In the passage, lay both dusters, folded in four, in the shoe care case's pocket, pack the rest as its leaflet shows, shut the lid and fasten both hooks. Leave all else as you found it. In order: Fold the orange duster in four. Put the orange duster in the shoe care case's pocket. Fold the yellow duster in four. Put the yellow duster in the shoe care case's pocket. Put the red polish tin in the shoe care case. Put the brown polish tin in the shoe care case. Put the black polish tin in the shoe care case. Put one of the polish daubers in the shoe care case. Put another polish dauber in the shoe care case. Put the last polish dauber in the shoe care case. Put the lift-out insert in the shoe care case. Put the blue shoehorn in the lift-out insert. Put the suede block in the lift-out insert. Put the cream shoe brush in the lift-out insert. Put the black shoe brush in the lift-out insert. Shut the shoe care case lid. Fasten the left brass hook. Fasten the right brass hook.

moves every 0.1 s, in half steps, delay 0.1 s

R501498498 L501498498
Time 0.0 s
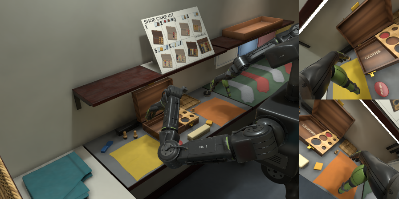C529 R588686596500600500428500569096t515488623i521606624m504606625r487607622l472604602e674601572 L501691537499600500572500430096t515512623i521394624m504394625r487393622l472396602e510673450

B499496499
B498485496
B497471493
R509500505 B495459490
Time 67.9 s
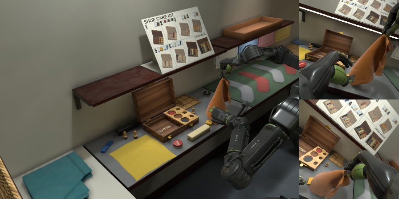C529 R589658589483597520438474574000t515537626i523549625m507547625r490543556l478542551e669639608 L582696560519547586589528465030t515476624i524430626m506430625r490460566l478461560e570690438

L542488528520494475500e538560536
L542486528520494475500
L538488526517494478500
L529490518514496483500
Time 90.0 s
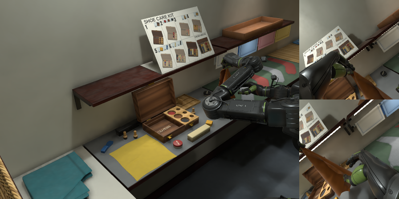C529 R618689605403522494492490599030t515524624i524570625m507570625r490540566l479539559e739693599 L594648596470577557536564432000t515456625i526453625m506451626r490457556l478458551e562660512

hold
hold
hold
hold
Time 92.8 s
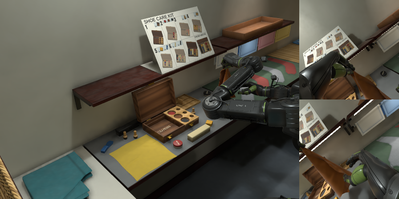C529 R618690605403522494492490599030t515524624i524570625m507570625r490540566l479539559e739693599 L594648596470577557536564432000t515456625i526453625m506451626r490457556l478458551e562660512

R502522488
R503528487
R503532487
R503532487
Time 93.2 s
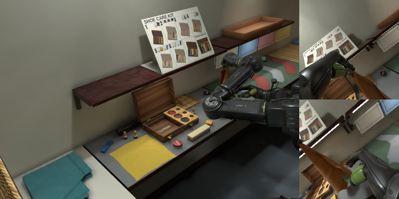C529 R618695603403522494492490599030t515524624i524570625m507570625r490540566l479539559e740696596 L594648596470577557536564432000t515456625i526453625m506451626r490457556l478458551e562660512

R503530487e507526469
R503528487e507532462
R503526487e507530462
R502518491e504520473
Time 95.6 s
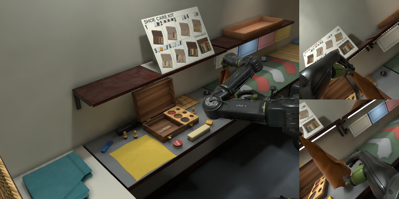C529 R618698596405527518514486598030t515524624i524570625m507570625r490540566l479539559e731712581 L594648596470577557536564432000t515456625i526453625m506451626r490457556l478458551e562660512

R487494497501504498500
R484498500500502500500
R483500502
R485500503
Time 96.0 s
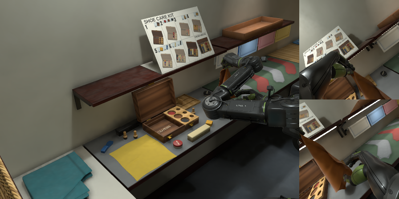C529 R615697596406528521518486597030t515524624i524570625m507570625r490540566l479539559e724715579 L594648596470577557536564432000t515456625i526453625m506451626r490457556l478458551e562660512

R485500503
R484500500
R484500500
R489500501
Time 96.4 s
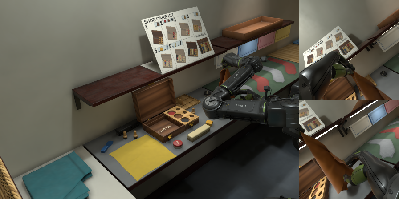C529 R612697597406528521517486597030t515524624i524570625m507570625r490540566l479539559e721716579 L594648596470577557536564432000t515456625i526453625m506451626r490457556l478458551e562660512

R492498501
hold
hold
hold
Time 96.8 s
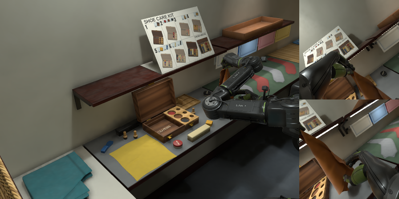C529 R610698598406528521517486597030t515524624i524570625m507570625r490540566l479539559e719716579 L594648596470577557536564432000t515456625i526453625m506451626r490457556l478458551e562660512

hold
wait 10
Rt500504500i500496500m500496500
hold
Rt500504500i500496500m500496500
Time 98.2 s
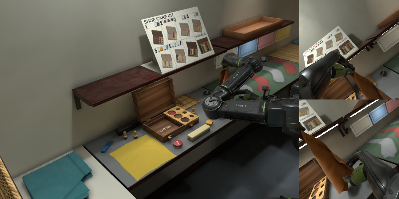C529 R610698598406528521517486597029t515525624i524569625m507569625r490540566l479539559e719716579 L594648596470577557536564432000t515456625i526453625m506451626r490457556l478458551e562660512

Rt500504500i500496500m500496500
Ri500496500m500496500
Rt500503500i500496500m500496500
Rt500503500i500496500m500495500
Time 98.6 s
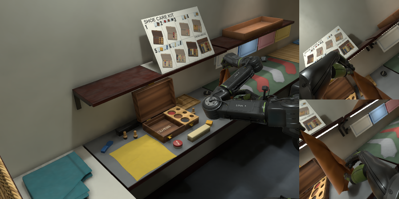C529 R610698598406528521517486597018t515530624i524563625m507563625r490540566l479539559e719716579 L594648596470577557536564432000t515456625i526453625m506451626r490457556l478458551e562660512

Rt500504500i500496500m500495500
Rt500504500i500496500m500495500
Rt500504500i500496500m500495500
Rt500504500i500496500m500495500
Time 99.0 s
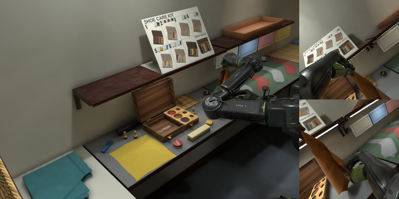C529 R610698598406528521517486597008t515534624i524558625m507557625r490540566l479539559e719716579 L594648596470577557536564432000t515456625i526453625m506451626r490457556l478458551e562660512

Rt500504500i500495500m500495500
Rt500504500i500495500m500495500
Rt500504500i500495500m500495500
Rt500505500i499495500m500495500
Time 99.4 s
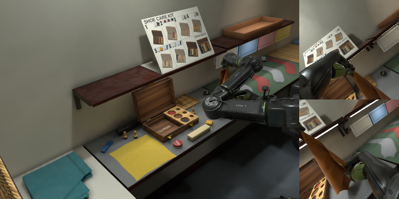C529 R610698598406528521517486597000t515538624i524553625m507551626r490540566l479539559e719716579 L594648596470577557536564432000t515456625i526453625m506451626r490457556l478458551e562660512

Rt500507500i499495499
hold
Rt501513496i498494498m498492496r500500499
Rt502521491i497490496m498488493r500500497l500500497
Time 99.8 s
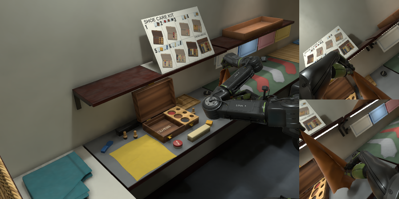C529 R610697598406528521517486597000t515539626i524550626m507550627r490540566l479539559e719716579 L594648596470577557536564432000t515456625i526453625m506451626r490457556l478458551e562660512

Rt503530488i495486494m498485491l501500497
R502498501r500500497
Ri495489495r500500497l501501498
R502498501l501501498
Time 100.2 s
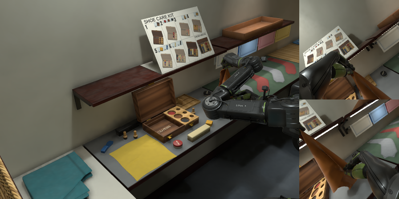C529 R610698598406528521517486597000t516540626i526546624m506549626r490540563l479539556e719716579 L594648596470577557536564432000t515456625i526453625m506451626r490457556l478458551e562660512

R500498503r500500497l500500498
Rl500500498
Rr500501497l500500498
R502498501l500501498
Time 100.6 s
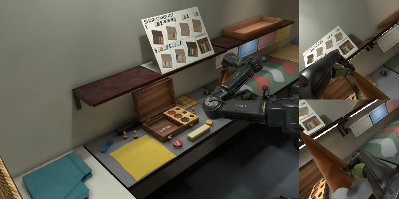C529 R610698599406528521517486597000t516542626i526546624m505546625r490540560l479540554e719716580 L594648596470577557536564432000t515456625i526453625m506451626r490457556l478458551e562660512

R500498503r500501498
R500498503r500501498l500501499
Rl500501499
R502498501r500501499
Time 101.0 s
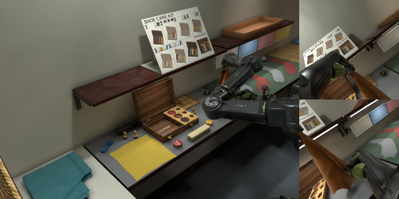C529 R610698599406528521517486597000t516542626i526546624m505546625r490541557l478541552e719715580 L594648596470577557536564432000t515456625i526453625m506451626r490457556l478458551e562660512

Rr499501499
hold
Rr500501499
hold
hold
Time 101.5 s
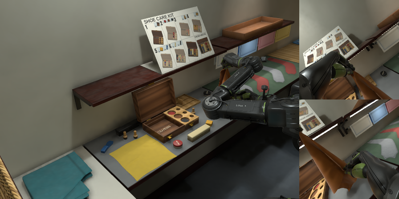C529 R610698600406528521517486597000t516542626i526547624m505545625r490543556l478542551e719715580 L594648596470577557536564432000t515456625i526453625m506451626r490457556l478458551e562660512

hold
R500494503502498497500e500492513 L498498499
R504492508505498494500e504488521 L497500500
R506490515510496490500e507482526 L492502501
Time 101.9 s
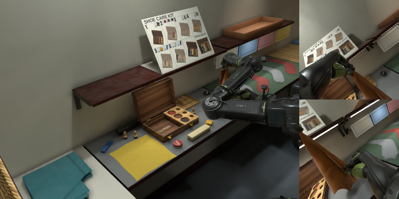C529 R610697600407529520516484597000t516542626i526547624m505545624r490543556l478542551e719715581 L594648596470577557536564432000t515456625i526453625m506451626r490457556l478458551e561660512

R507486521514494486500 L489504501
R507484523514492483500 L488502503
R507484526515492481500 L486502504
R507484526516492480500 L485504503
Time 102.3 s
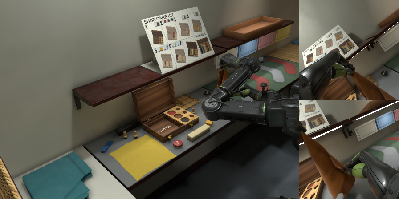C529 R611695605410538519509474596000t516542626i526547624m505545624r490543556l478542551e722710588 L591649597470577557536564432000t515456625i526453625m506451626r490457556l478458551e561661511

R507482526515492481500 L485504503
R507480526515492481500 L485504503
R507480526516490480500e512458540 L485504503
R504478527516490480500e512454540 L485506503498500499500
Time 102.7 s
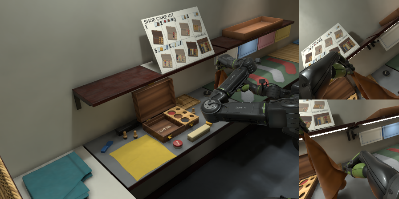C529 R613692612415549519498462593000t517543625i526547625m505543623r490543556l478542551e724703596 L587650599470577557536564432000t515456625i526453625m506451626r490457556l478458551e560662508

R503474528517492483500m500493496e507456536 L483506505
R502472530517492483500 L483506505498500499500
R502472530515492481500 L483508505
R503470531515492481500 L483508505498498499500
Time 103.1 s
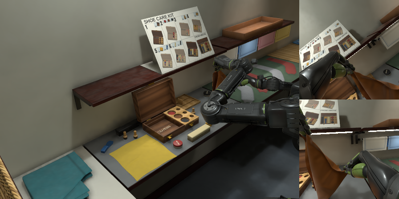C529 R614687619421559520486453587000t517543625i526547625m505543623r490543556l478542551e726693604 L584652600471578555537563431000t515456625i526453625m506451626r490457556l478458551e559663507

R503470531516492480500 L483508505e497494495
R502470530516492480500 L483508505497500500500e495496491
R500470528515492481500 L483508505497500500500
R500470528517492483500 L483508505
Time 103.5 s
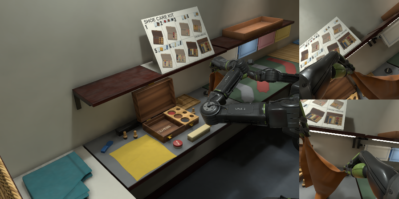C529 R614681626430568522473446580000t517543625i526547625m505543623r490543556l478542551e727683610 L580654602471579554537561430000t515456625i526453625m506451626r490457556l478458551e558663505

R499472527517490483500 L482510506498498499500
R497470526515492481500 L484508508
R494466523515492481500 L485508509498500499500
R490466522516492480500 L485510509498500499500
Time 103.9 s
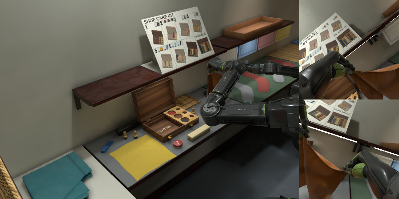C529 R614675633438574526460442571000t517543625i526547625m505543623r490543556l478542551e727675613 L576657604471580553539560430000t515456625i526453625m506451626r490457556l478458551e558664505

R488466521516492480500 L484510508498498499500
R488466518517492483500 L485510509498498499500
R488466518517492483500 L487510510498500499500
R489468520515492481500 L485510509498500499500
